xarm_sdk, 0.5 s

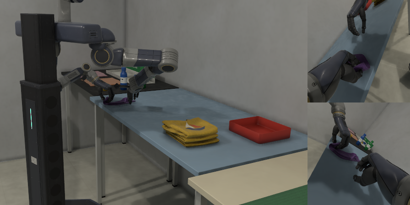R 448 -37 55, 28 32 -91, 60 67 42, 20, tips 15 30 125, 21 64 125, 4 65 125, -13 65 122, -28 67 109. L 437 152 20, 7 -13 -99, -47 87 -15, 6, tips 16 -40 121, 21 -60 124, 4 -62 123, -13 -62 122, -28 -64 109. Base. Camera -1016 -1417 564, 75 61 -25, 64 -77 2
right.set_servo_cartesian([448.4, -36.7, 54.7, 154.9, -0.1, 138.2])
right.set_gripper_position(177)
right.move_thumb(15.2, 29.7, 124.5)
right.move_index(21.0, 64.5, 125.2)
right.move_middle(4.1, 64.7, 125.5)
right.move_ring(-12.8, 64.9, 121.9)
right.move_little(-27.6, 66.8, 109.3)
left.set_servo_cartesian([436.9, 152.1, 20.4, -171.2, 0.0, -151.7])
left.set_gripper_position(52)
left.move_thumb(15.6, -40.3, 120.6)
left.move_index(20.7, -60.1, 123.9)
left.move_middle(3.9, -62.3, 123.5)
left.move_ring(-12.6, -61.9, 121.9)
left.move_little(-27.7, -63.6, 109.3)
base.move(0.0, 0.0, 0.0)

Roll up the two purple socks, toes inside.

right.set_servo_cartesian([448.4, -36.9, 54.6, 154.9, -0.1, 138.2])
right.set_gripper_position(180)
right.move_thumb(15.4, 29.7, 124.6)
right.move_index(21.2, 64.7, 125.7)
right.move_middle(4.1, 64.9, 125.5)
right.move_ring(-12.7, 65.0, 121.1)
right.move_little(-27.8, 66.4, 109.5)
left.set_servo_cartesian([437.9, 149.2, 24.1, -182.0, -0.1, -151.7])
left.set_gripper_position(0)
left.move_thumb(16.2, -43.1, 120.9)
left.move_index(20.7, -54.6, 123.3)
left.move_middle(3.8, -58.1, 123.6)
left.move_ring(-12.6, -56.4, 121.9)
left.move_little(-27.8, -59.1, 109.3)
base.move(0.2, 0.1, 0.0)
